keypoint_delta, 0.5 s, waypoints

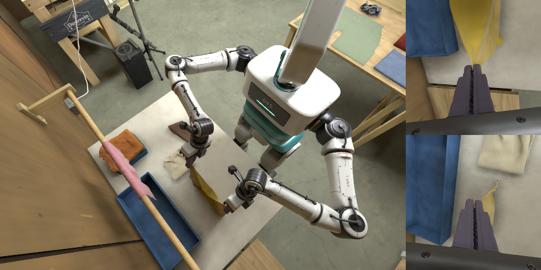R -96 902 273, -28 93 -25, 70 38 60, 2. L 67 901 80, -29 92 -25, 70 38 60, 2. Base. Camera 1152, -3 91 42, 100 4 0

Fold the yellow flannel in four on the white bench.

R531544526488492492494498497 L530544526490495493496498498 B500500500
